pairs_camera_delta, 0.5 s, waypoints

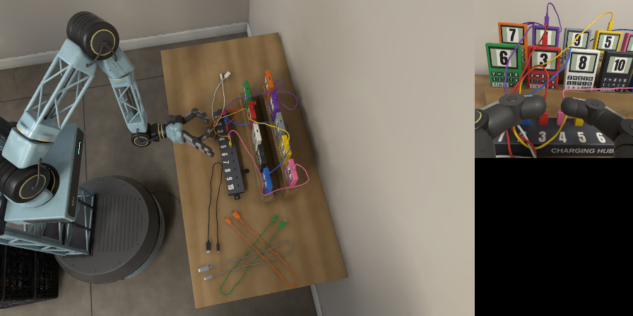R -116 -135 1425, 99 -13 4, 14 92 -37, 16, tips 0 -21 157, 30 125 157, 0 18 160, -30 118 163. Base. Camera 1420, 0 -35 -94

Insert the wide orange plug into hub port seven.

position x=+22 y=+63 z=-62 rotation rx=+3.6 ry=-11.1 rz=+6.6 grip=-1 thumb thumb_x=+0 thumb_y=+0 thumb_z=+0 index index_x=+0 index_y=+0 index_z=+0 middle middle_x=+0 middle_y=+0 middle_z=+0 ring ring_x=+0 ring_y=+6 ring_z=-5 | base forward=+0 left=+0 turn_left=+0.0
